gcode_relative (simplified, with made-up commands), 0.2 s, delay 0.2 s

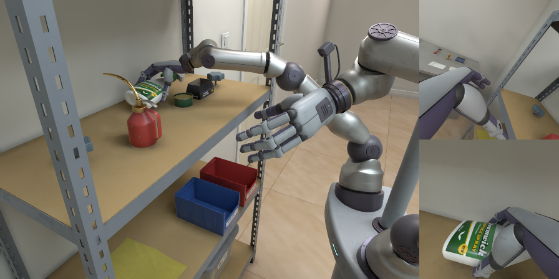R 791 -203 1151, 42 38 -82, 89 -35 29, 96, tips 16 -4 137, 28 108 138, 5 108 138, -16 102 134. L 415 248 1253, 87 -17 -47, -18 -98 2, 106, tips 16 12 135, 28 -114 137, 6 -115 138, -18 -115 134. Camera 416 772 1504, 14 -87 -47, -99 -16 0

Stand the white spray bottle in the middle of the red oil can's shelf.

T1 G91 G1 X-7.1 Y5.8 Z5.4 A-5.4 B-0.4 C2.2 S81.1
